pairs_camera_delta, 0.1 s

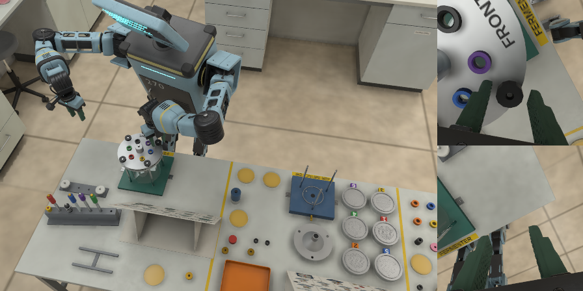R -620 -131 1615, 1 58 81, -89 -36 27, 44. L -272 -19 1651, 0 60 80, 84 -44 33, 42. Base. Camera 1539, 0 -59 -81

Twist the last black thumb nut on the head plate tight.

R: position x=+0 y=+0 z=+0 | L: grip=-23 | base forward=+0 left=+0 turn_left=+0.0
